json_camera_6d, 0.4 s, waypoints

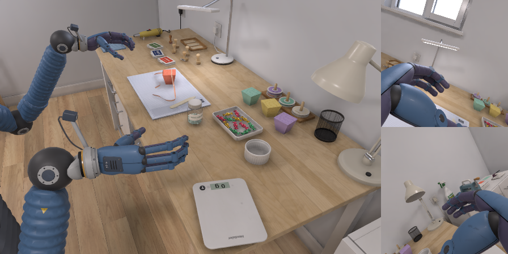R -68 22 643, 59 -31 74, 81 19 -56, 115, tips 15 -24 140, 23 106 143, 6 107 142, -11 108 137. L -258 -303 1096, 89 46 -2, -38 70 -61, 76, tips 15 1 145, 23 -89 142, 6 -91 142, -10 -92 137. Camera 680, 0 -80 -60
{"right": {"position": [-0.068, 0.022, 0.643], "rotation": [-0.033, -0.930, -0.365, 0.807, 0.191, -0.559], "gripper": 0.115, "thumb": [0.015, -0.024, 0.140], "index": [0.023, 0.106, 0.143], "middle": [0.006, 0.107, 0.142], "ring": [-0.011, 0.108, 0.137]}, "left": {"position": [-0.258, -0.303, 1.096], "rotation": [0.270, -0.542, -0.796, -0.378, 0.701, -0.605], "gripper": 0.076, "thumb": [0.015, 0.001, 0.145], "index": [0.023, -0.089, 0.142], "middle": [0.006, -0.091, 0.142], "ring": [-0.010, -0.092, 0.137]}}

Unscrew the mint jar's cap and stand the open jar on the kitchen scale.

{"right": {"position": [-0.066, 0.007, 0.726], "rotation": [-0.003, -0.922, -0.387, 0.817, 0.221, -0.533], "gripper": 0.115, "thumb": [0.015, -0.023, 0.141], "index": [0.023, 0.107, 0.142], "middle": [0.006, 0.107, 0.142], "ring": [-0.011, 0.107, 0.137]}, "left": {"position": [-0.214, -0.282, 1.089], "rotation": [0.300, -0.309, -0.903, -0.587, 0.687, -0.430], "gripper": 0.081, "thumb": [0.015, 0.006, 0.141], "index": [0.023, -0.088, 0.142], "middle": [0.006, -0.088, 0.142], "ring": [-0.010, -0.089, 0.137]}}
